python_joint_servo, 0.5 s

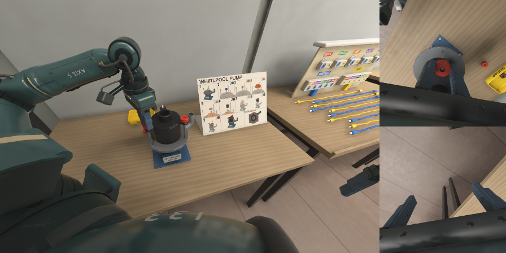R joints -27 133 25 119 -60 65 -138, 383 -279 206, 0 0 -100, 0 100 0, 110. L joints 100 81 -80 128 -76 104 -150, 321 325 232, 0 0 -100, 34 94 0, 28. Torso joints 331. Base. Head 29 41. Camera 103 40 507, 66 36 -66, 48 -88 0
right.servo_j([-0.479, 2.314, 0.436, 2.081, -1.046, 1.141, -2.408])
right.gripper.move(0.110)
left.servo_j([1.749, 1.408, -1.405, 2.237, -1.333, 1.822, -2.625])
left.gripper.move(0.028)
torso.move(0.331)
base.move(0.000, 0.000, 0.000)
head.move(0.498, 0.720)

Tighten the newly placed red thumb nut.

left.servo_j([1.749, 1.408, -1.404, 2.237, -1.333, 1.821, -2.608])
left.gripper.move(0.039)
